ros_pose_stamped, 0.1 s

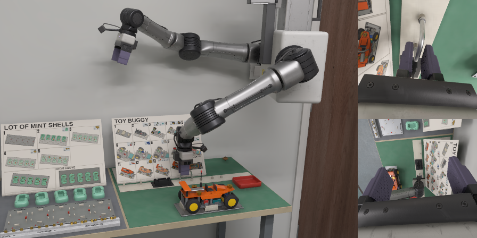R 703 20 1334, 29 11 -95, 34 -94 0, 94. L 430 -17 836, 0 0 -100, -27 96 0, 17. Base. Camera 516 1584 1496, -4 -97 -25, -100 3 2
right_pose: {position: {x: 0.7034, y: 0.0201, z: 1.3335}, orientation: {x: -0.973, y: -0.173, z: -0.153, w: 0.028}}
right_gripper: {position: 0.0940}
left_pose: {position: {x: 0.4305, y: -0.0174, z: 0.8364}, orientation: {x: -0.135, y: 0.991, z: 0.000, w: 0.002}}
left_gripper: {position: 0.0173}
base: {forward: 0.0000, left: 0.0000, turn_left: 0.000}

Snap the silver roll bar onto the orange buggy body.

left_pose: {position: {x: 0.4303, y: -0.0175, z: 0.8367}, orientation: {x: -0.135, y: 0.991, z: -0.001, w: 0.002}}
left_gripper: {position: 0.0005}
base: {forward: 0.0000, left: 0.0001, turn_left: 0.000}
